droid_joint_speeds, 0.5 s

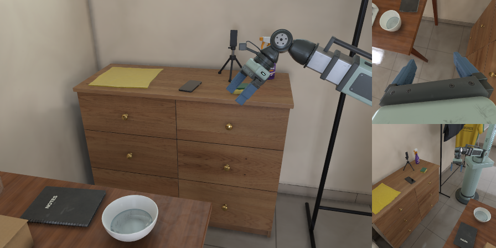R joints 58 110 35 35 23 -77 145, 460 -509 272, 59 -25 -77, -38 -93 1, 94. Camera 1100 229 663, -46 -76 -46, -85 52 -2

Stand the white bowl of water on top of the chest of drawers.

[-0.39, -0.12, 0.009, 0.009, -0.15, 0.30, 0.19, 0.00]
